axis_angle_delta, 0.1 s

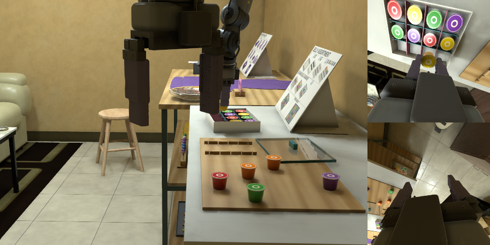R 578 -213 278, 0 0 -100, 0 -100 0, 94. L -115 488 100, -14 9 -99, 84 -52 -17, 39. Base. Camera 1000 -517 389, -78 58 -24, 60 80 1

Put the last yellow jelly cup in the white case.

right position: 0.0 0.0 0.0
left position: -4.7 2.2 0.0; rotation: 0.81 0.58 -0.01 1.0; gripper: 3.8
base: 0.0 0.0 0.0
